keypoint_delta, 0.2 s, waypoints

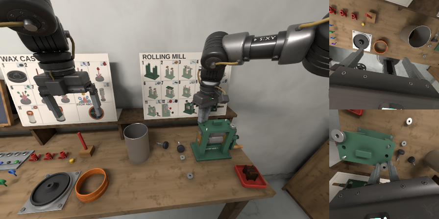R 168 311 439, 0 100 0, -86 0 -51, 22. L -268 206 322, 0 100 0, 100 0 10, 110. Base. Camera 499, 0 52 86, 100 0 0

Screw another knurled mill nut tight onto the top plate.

R500502500495500479503500526 L500501501500499500500499500
